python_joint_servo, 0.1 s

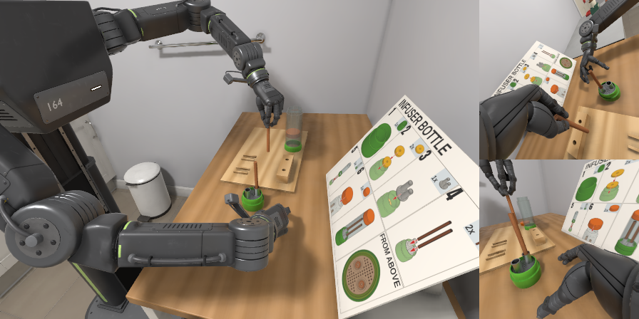R joints 37 12 -31 52 83 -65 -23, 550 -26 36, -43 57 -70, 80 60 0, 81, tips 13 -8 104, 20 86 105, 5 86 105, -8 34 55, -18 33 50. L joints 104 55 -124 105 88 -26 4, 538 193 186, 5 -3 -100, -71 70 -6, 3, tips 13 -29 104, 20 -43 106, 5 -46 105, -8 -34 54, -17 -33 48. Torso joints 785. Base. Camera 621 -419 471, -24 80 -55, 97 23 -8
right.servo_j([0.650, 0.205, -0.543, 0.906, 1.454, -1.126, -0.394])
right.gripper.move(0.081)
right.move_thumb(0.013, -0.008, 0.104)
right.move_index(0.020, 0.086, 0.105)
right.move_middle(0.005, 0.086, 0.105)
right.move_ring(-0.008, 0.034, 0.055)
right.move_little(-0.018, 0.033, 0.050)
left.servo_j([1.810, 0.967, -2.164, 1.829, 1.540, -0.453, 0.077])
left.gripper.move(0.003)
left.move_thumb(0.013, -0.029, 0.104)
left.move_index(0.020, -0.043, 0.106)
left.move_middle(0.005, -0.046, 0.105)
left.move_ring(-0.008, -0.034, 0.054)
left.move_little(-0.017, -0.033, 0.048)
torso.move(0.785)
base.move(0.000, 0.000, 0.000)

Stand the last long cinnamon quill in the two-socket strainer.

right.servo_j([0.651, 0.205, -0.543, 0.908, 1.453, -1.126, -0.391])
right.move_ring(-0.009, 0.034, 0.056)
left.servo_j([1.832, 0.909, -2.164, 1.966, 1.465, -0.462, 0.159])
left.gripper.move(0.000)
left.move_thumb(0.013, -0.032, 0.104)
left.move_index(0.020, -0.045, 0.106)
left.move_middle(0.005, -0.045, 0.104)
left.move_ring(-0.008, -0.034, 0.053)
torso.move(0.784)
